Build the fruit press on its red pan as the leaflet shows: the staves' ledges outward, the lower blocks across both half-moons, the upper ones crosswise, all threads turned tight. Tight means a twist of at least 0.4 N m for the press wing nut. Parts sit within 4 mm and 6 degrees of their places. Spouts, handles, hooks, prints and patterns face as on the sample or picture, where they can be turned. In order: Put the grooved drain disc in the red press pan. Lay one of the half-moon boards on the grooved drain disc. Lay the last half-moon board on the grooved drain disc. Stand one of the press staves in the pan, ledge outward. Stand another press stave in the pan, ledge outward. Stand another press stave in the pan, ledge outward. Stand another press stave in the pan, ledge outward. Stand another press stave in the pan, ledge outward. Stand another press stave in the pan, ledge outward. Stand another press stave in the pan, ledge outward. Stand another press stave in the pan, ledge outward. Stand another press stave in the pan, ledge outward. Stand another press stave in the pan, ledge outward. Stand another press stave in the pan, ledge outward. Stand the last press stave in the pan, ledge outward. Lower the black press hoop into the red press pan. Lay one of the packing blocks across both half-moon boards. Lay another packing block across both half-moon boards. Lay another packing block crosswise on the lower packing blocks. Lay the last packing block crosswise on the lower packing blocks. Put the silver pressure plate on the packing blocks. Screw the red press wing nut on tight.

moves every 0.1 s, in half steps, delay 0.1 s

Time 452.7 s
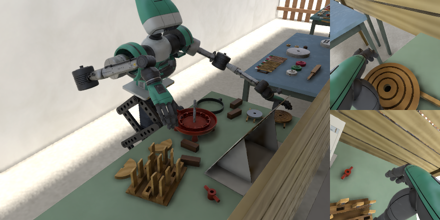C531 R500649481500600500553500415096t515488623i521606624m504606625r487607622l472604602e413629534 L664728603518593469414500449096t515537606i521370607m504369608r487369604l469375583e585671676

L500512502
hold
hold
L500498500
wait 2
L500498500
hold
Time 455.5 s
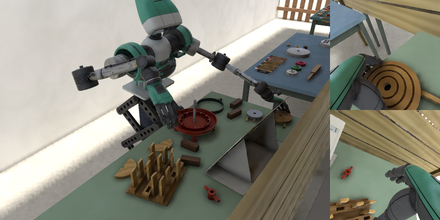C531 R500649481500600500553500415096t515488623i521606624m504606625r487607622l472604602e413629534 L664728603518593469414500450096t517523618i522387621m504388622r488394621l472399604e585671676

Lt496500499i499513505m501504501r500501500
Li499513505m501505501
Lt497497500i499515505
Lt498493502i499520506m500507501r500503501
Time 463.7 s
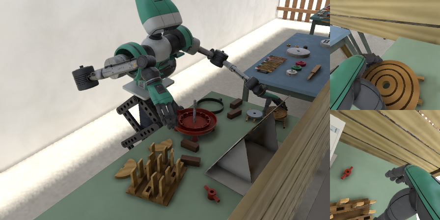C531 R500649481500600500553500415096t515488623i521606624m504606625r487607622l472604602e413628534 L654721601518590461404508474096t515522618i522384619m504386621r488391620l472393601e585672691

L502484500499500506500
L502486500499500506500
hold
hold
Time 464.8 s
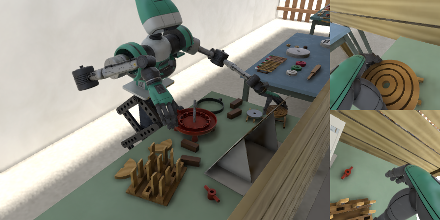C531 R500649481500600500553500415096t515488623i521606624m504606625r487607622l472604602e413628534 L654718601515591461404504473096t516521618i522384618m504386621r488391620l472393601e585671690

hold
L498498500500502500500
L486494498500508500500
L470486497500516500500e504488523
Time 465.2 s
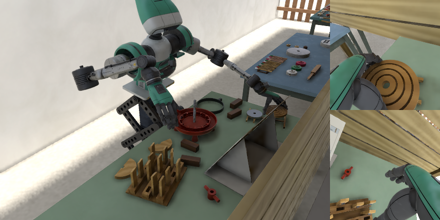C531 R500649481500600500553500415096t515488623i521606624m504606625r487607622l472604602e413628534 L653718600514591460403504475096t515522618i522384618m504386621r488391620l472393601e585671691

L450476494502526500500t497483505i497519506r501506502
L433468491502536502500
L415464488500546502500
L405460487500552502500
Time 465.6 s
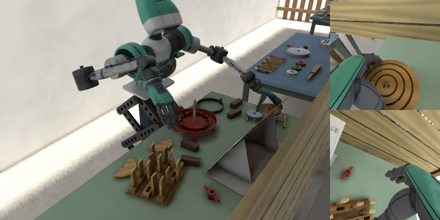C531 R500649481500600500553500415096t515488623i521606624m504606625r487607622l472604602e413629534 L639712599504591459400504499096t515522618i521384618m504386621r488391621l472393601e585667700

L401456486500554502500
L399456484500554502500
L399456484500554502500
L400456482500554502500e502470523
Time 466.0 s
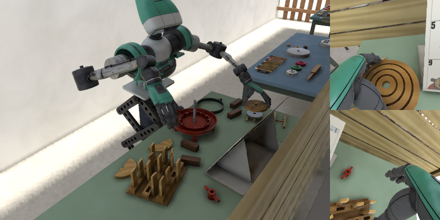C531 R500649481500600500553500415096t515488623i521606624m504606625r487607622l472604602e413629534 L618704596488591461407503536096t515522618i521384618m504387621r488391621l472393601e584662708

L402454482500554500500
L402454482500554500500t496484504r502505501
L400456482500554502500
L400456482500554502500
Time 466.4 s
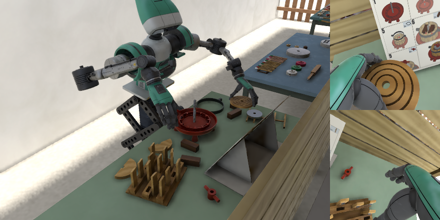C531 R500649481500600500553500415096t515488623i521606624m504606625r487607622l472604602e413629534 L597695592475592469427503568096t515522618i521384618m504386621r488391620l472393601e585658710

L400454482500556502500
L398454479500556500500
L398454479500554500500
L398456479500554500500
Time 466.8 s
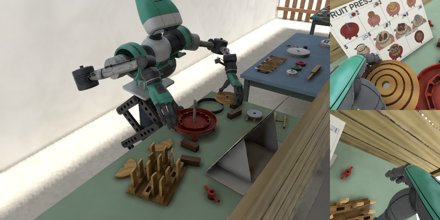C531 R500649481500600500553500415096t515488623i521606624m504606625r487607622l472604602e413629534 L576687589465592481458503591096t515522618i521384618m504386621r488391620l472393601e587657705

L398456479500554502500
L398460479500556502500i498519506r501506502
L404474480500556502500e511504431
L412488482500556500500
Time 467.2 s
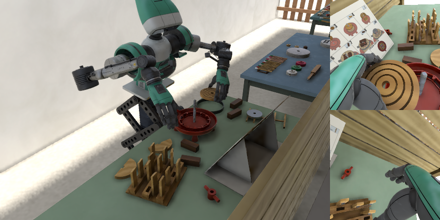C531 R500649481500600500553500415096t515488623i521606624m504606625r487607622l472604602e413629534 L555679586461592497497503600096t515522618i521384618m504386621r488391620l472393601e590659692

L420500483500550500500
L423508485500542500500
L439508490498530500500
L459504493498520502500
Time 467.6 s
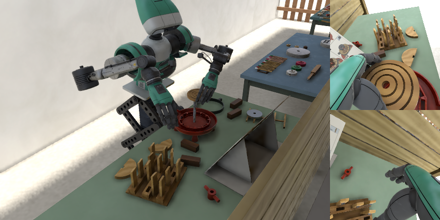C531 R500649481500600500553500415096t515488623i521606624m504606625r487607622l472604602e413629534 L539680583462592509528502596096t515522618i521384618m504386621r488391620l472393601e590661679

L480502497500510502500t497485504m502509502r501507502
L492500499
hold
hold
L500508500499500496500
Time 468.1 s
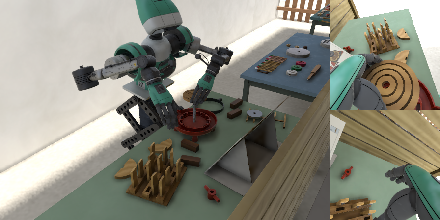C531 R500649481500600500553500415096t515488623i521606624m504606625r487607622l472604602e413629534 L537681583462592510532503595096t515522618i521384618m504387621r488392620l472393601e589662677

L500518498497498493500
L500524498
L500524500498500498500
L500528500
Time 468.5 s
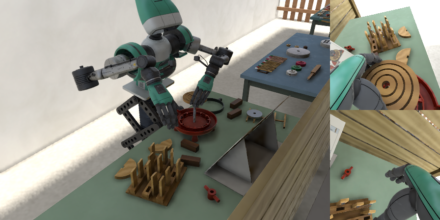C531 R500649481500600500553500415096t515488623i521606624m504606625r487607622l472604602e413629534 L537684582464593509531503595096t515522618i521384618m504387621r488392620l472393601e589663678

L500530500
L502540500
L500550502
L500562502
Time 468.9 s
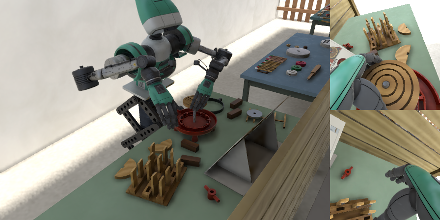C531 R500649481500600500553500415096t515488623i521606624m504606625r487607622l472604602e413629534 L537691582465593509532503595096t515522618i521384618m504387621r488392620l472393601e588666679

L500568500m501509502r502508502e490520511
L500570500e490518511
L500568502
L500558502
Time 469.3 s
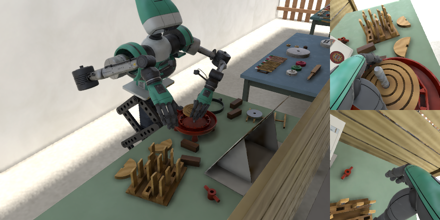C531 R500648481500600500553500415096t515488623i521606624m504606625r487607622l472604602e413628534 L537706582465593509532503595096t515522618i521384618m504387621r488392620l472393601e585671681

L500544500
L498532500
L500524500
hold
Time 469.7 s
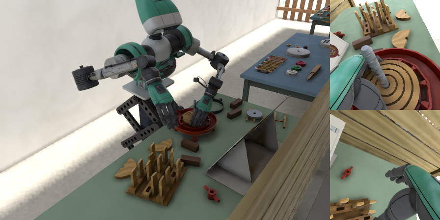C531 R500649481500600500553500415096t515488623i521606624m504606625r487607622l472604602e413628534 L537715582465593509532503595096t515522618i521384618m504387621r488392620l472393601e584674682

L499508504
hold
hold
Lt502488504i498515505m500507501r500506502
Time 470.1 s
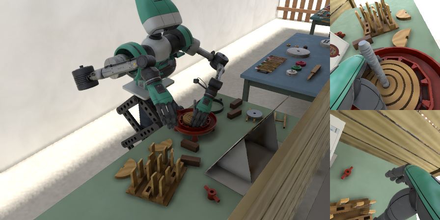C531 R500649481500600500553500415096t515488623i521606624m504606625r487607622l472604602e413628534 L537716582465593507532505595096t515522618i522384618m504387621r489391620l472393601e584674683

Lt499496502i499505502m500502501r500502501
Lt499500500i500499500m500499500r500499500
Lt498501499i500499499m500499499r500498499l500498499
L498504500t498501499i500499499m500498498r500498499l500497498
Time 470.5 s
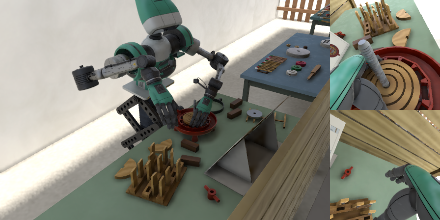C531 R500648482500600500553500415096t515488623i521606624m504606625r487607622l472604602e413628534 L537716582465593507532505595096t516523618i522382617m504385621r489390620l472393601e584674683

Lt500502498i499498498m500498498r500497498l500497498
Lt499505496i499495496m499494495r500492495l500495496
Lt499509493i499492493m499489492r499485490l499490491
Lt497510491i500495496m499488491r499484489
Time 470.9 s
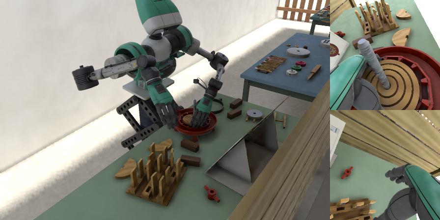C531 R500649482500600500553500415096t515488623i521606624m504606625r487607622l472604602e413628534 L537716582465593507531504595096t515524616i521378614m505382617r489389618l472389597e584674683

Lt499512490i500498498m499490493r499482489l500494494
Lt499513490m499494496r500482489l500496496
Lt500511492i500501501r501484491l499495495
Lt501503499i500504503m499500501r501488495
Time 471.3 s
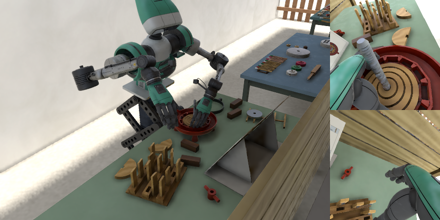C531 R500648481500600500553500415096t515488623i521606624m504606625r487607622l472604602e413628534 L537716582465593508531503595096t514523615i521375611m504374611r486384613l472383592e584674683

Lt501494504i500509505m500503502r501490496
Lt502486507i499512505m500505503
Lt501488505i500508503
Rr500499500 Lt501492503i500504502m499504502r501498501l501505505
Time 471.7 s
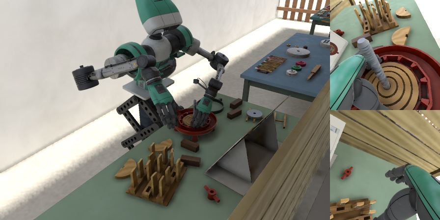C531 R500648482500600500553500415096t515488623i521606624m504606625r487607622l472604602e413628534 L537716583465593509531503595096t515516620i521385616m505377612r487382613l471379588e584674682

Ri501500500m501500500r500480501l501492504 Lt500498501i500500501m499503502r501500502l501506506
Ri502500500m502500500r501448487l503463506 Lt500503499i500498500m499502502r501501502l501506506
Ri502500500r502437457l507439486 Lt499507497i500493497m499499500r501492494l499496495
Rr502458447l506447460 Lt499505498i500495497
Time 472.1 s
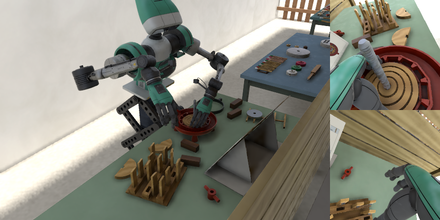C531 R500649481500600500553500415096t515488623i523605624m506606625r488554607l474565607e413628534 L537716582465593509532503595096t516518619i521384617m505379614r486383615l472384594e584674682

Rr502486461l505473456 Lt500502499
Rr501499487l501496474 Lt500499500m499500500
Rr500500498l500500491 Lt500497501i500501501
R498502500t500502501i500494501m500497500r500500497l500501494 L498496498t498509495i500496498m499499501r501496499l500499499
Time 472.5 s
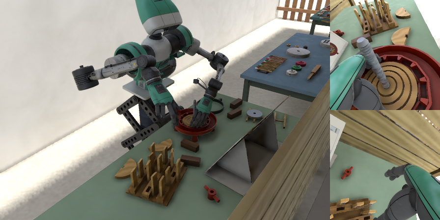C531 R500648482500600500553500415096t515488623i523606624m506606625r490540570l479539564e413628534 L537716583465593509532503595096t515519618i521381615m505377613r487381612l471381591e584674682

R489512502500496498500t500505501i500492501m500495500 L501484496498500500500t500512493i500494497m499497499r501492496l499497497
R477524506502492498500t500504501i501493501 L503466494m499496499r501491495
R462542512505488497500t500506501m500495500 L513444496498500500500t501510493i500497498r501489494
R449556516505484495500t500505500m500495500 L526430500498496500500t500503497m500500499r500497498
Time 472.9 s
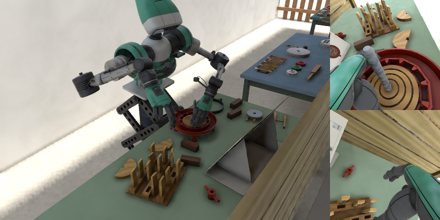C531 R496653483502600501557500418091t515493624i524597626m506601625r490540566l479539559e412643534 L538710582465593507531504595096t515531611i521375612m504374613r488372608l470379588e585672682

R436570520505480493500t500502501m501500500 L549432520498486498500t500501500m500501500r500501501
R427578525507476493500t500512502i499493501m500495501r500501498l500500499 L568442543499476494500t500500501
R421582526507476493500t500501500i500499500m500498500r500501500l500500501 L579450562499468492500r500502501
R421582526507476493500t500512501i499496501m500493500r500500499l500500499 L580452566501464492500e505446596
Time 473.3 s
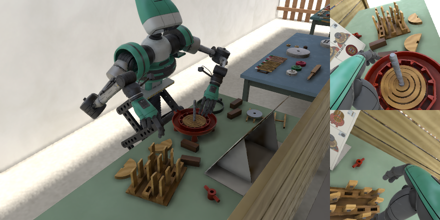C531 R482668487508600506569499427078t515502626i524593626m506596626r490540565l479539559e413673545 L551697589468595501516505599096t515532611i521375611m504375612r488373608l470378588e587665694

R421582524509476495500t501526499i499489501m500486499r500500497l500500498 L580456566501464492500
R423582524509474495500t502537496i499482500m500482498l501500497e485550566 L580456566501464492500
R425582522509476495500t500487498i501506499m500506500r500500502l500500501 L580456566503464492500
R425582522509476495500i501513498r500500502 L580456566503464492500
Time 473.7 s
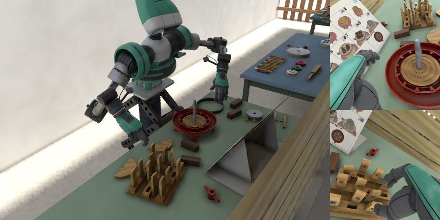C531 R468683492510599512579499439037t517529624i523580627m506581624r490540563l479539557e412684556 L566689601473596494493504600096t515532611i521375611m504375613r488374609l470378588e586656709

R425582522511474496500r500500502l500500502 L580456566503464492500
R430584521511476496500r500500501 L580456566503464492500
R449594514509480497500 L581456564506464491500
R470602509504486499500 L581456564506464491500
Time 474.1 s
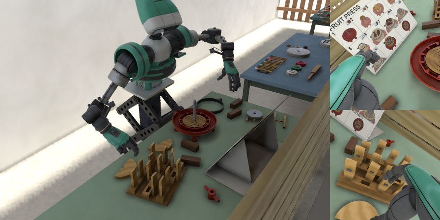C531 R452703497511597522589500454084t515497624i524596625m506596625r490540566l479539559e409690569 L585679616482598490465503593096t515532611i521375611m504375613r488374609l470378588e578643728

R487598504 L581456564507464493500
R496584501500498500500 L580456566507464495500
R500562500 L580456566507464493500
R500542500500500500500 L580458566507464493500
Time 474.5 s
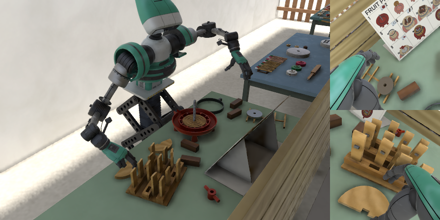C531 R450721498511597523590500457084t515497624i524596625m506597625r490540566l479539559e411694574 L602670629489599490442502581096t515532611i521375611m504375613r488374609l470378588e571636735

R500520500 L581456564507464493500
R500506500 L581456564507464495500
L581456564507464495500
L581458564509464495500
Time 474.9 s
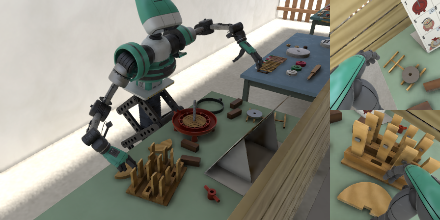C531 R450724498511597523590500457084t515497624i524596625m506597625r490540566l479539559e411694574 L619661643495600492422501563096t515532611i521375611m504375613r488374609l470378588e568633738

L581456562509464495500
L579456560509464495500
L572462556509468495500
L561468548509472497500
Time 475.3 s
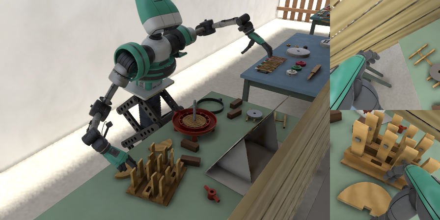C531 R450724498511597523590500457084t515497624i524596625m506597625r490540566l479539559e411694574 L635652656499600497409500542096t515532611i521375611m504375613r488374608l470378588e571634735

L545476534506480499500
L531484521504488499500
L516492511502494498500
hold
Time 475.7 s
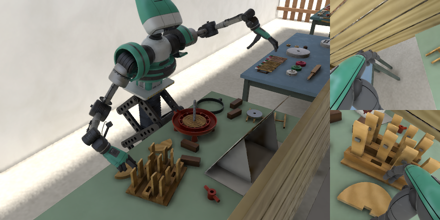C531 R450724498511597523590500457084t515497624i524596625m506597625r490540566l479539559e411694574 L642649661499600500405499532096t515532611i521375611m504375613r488374608l470378588e574636732

hold
hold
R500514500
R502528500502500502500
R502534500
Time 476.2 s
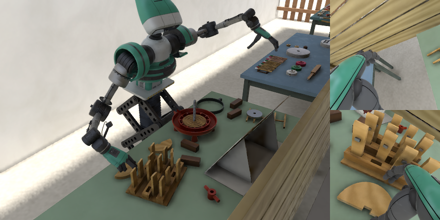C531 R450725498511597523590500457084t515497624i524596625m506597625r490540566l479539559e411694575 L642648661500600500405500532096t515532611i521375611m504375613r488374608l470378588e574636732

R500528500
R500516500
R500506500
hold
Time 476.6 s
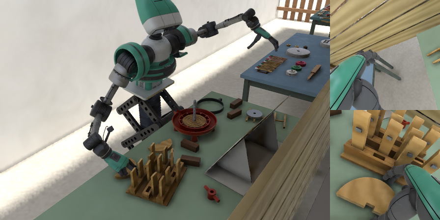C531 R451730498510597524590501457084t515497624i524596625m506596625r490540566l479539559e412695575 L642648661500600500405500532096t515532611i521375611m504375613r488374608l470378588e574636732

hold
Rt500505500i500494500m500495500
hold
Rt500505500i500494500m500495500
Rt499505500i500494500m500495500
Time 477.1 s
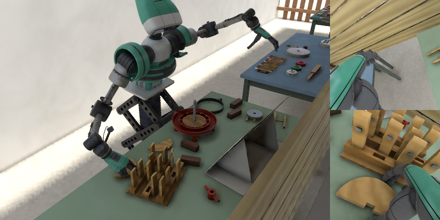C531 R451730498510597524590501457075t516501624i524591625m506592625r490540566l479539559e412695575 L642649661500600500405500532096t515532611i521375611m504375613r488374608l470378588e574636732

Rt499505500i500494500m500495500
Rt500505500i500494500m500495500
Rt500505500i500494500m500495500
Rt500499500i500499500m500495500
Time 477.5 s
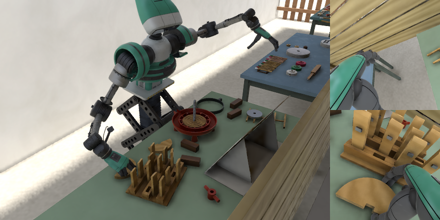C531 R451730498510597524590501457065t515506624i524585625m506587625r490540566l479539559e412695575 L642649661500600500405500532096t515532611i521375611m504375613r488374608l470378588e574636732

Rt500499500m500495500
Rm500495500
Rm500495500
Rm500495500
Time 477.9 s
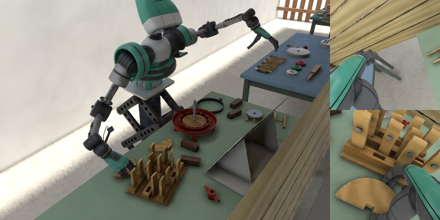C531 R451730498510597524590501457062t515505624i524584625m506581625r490540566l479539559e412695575 L642649661500600500405500532096t515532611i521375611m504375613r488374608l470378588e574636732

Rm500495500
Rt501512500i500495500m500496499r500500499
Rt501524499i499489500m500492498r500500497l500500497
Rt502532496i499486499m499488496l501500497
